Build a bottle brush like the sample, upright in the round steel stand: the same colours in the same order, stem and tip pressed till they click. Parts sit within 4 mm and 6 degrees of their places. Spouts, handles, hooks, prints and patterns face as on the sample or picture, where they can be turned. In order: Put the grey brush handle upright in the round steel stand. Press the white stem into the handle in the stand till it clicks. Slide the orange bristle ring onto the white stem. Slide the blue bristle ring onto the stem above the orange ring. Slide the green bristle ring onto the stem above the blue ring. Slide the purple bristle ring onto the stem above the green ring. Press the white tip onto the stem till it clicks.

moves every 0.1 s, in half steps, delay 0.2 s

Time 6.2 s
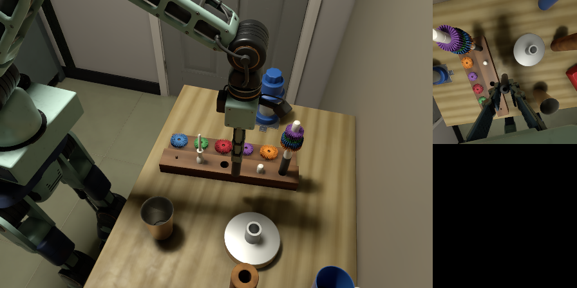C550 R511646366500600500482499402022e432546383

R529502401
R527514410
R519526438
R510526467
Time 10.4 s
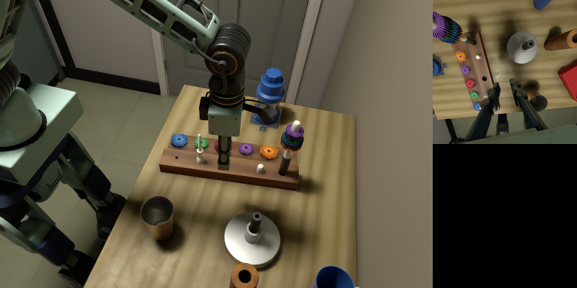C550 R500646367501600500489500401028e422538386

R455516580500494500500
R460524574500496503500
R474526552
R486524525502498501500
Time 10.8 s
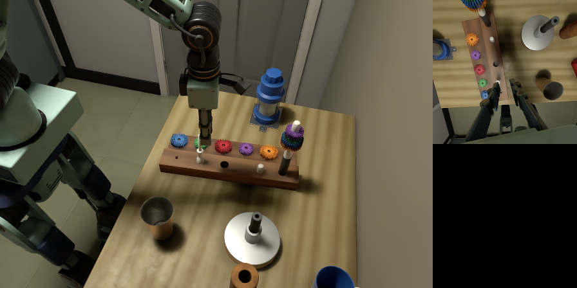C550 R490647386502600500494500400028e413533392

R495514509
hold
hold
hold
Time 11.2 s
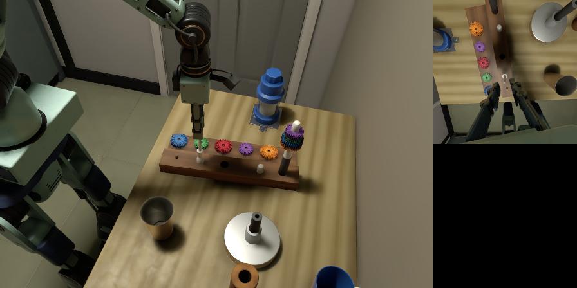C550 R486652393501600500495500400028e412533394

hold
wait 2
R501518498
R501538498
R503562500
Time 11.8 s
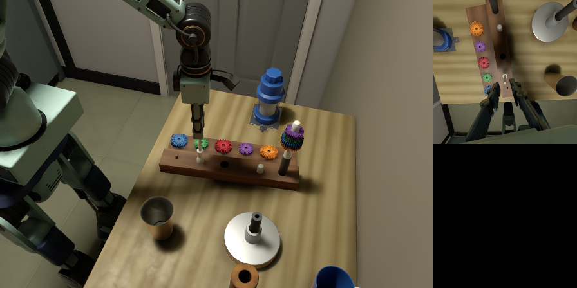C550 R486652393500600500495500400028e412533394

R502574501
R500564500
R500544500
R500522500
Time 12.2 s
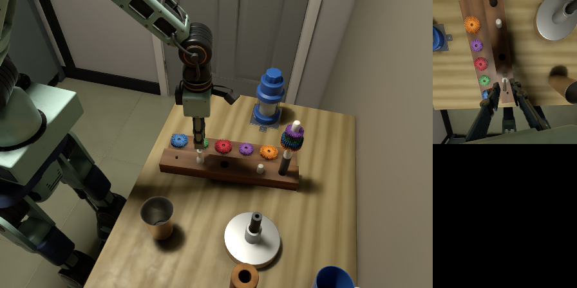C550 R486666393500600500495500400028e421538394

hold
hold
R500498500500500500472
hold
